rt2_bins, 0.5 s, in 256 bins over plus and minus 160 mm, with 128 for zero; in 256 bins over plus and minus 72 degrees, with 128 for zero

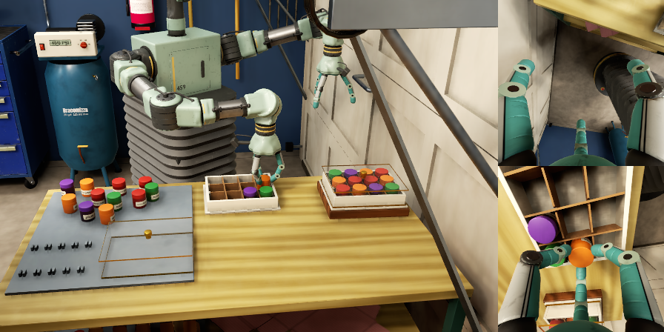R 553 -34 68, -1 0 -100, -30 95 0, 34, tips 0 -25 146, 22 13 146, -21 13 147. L 490 307 234, 0 0 -100, 22 -98 0, 142, tips 0 82 147, 71 -41 147, -71 -41 147. Base. Camera 1550 -906 769, -69 56 -45, 63 78 0

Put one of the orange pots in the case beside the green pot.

0 128 128 122 128 128 128 220 128 126 129 131 129 129 125 129 129 128 128 128 128 128 128 0 128 128 128 128 128 128 128 128 128 128 128 128
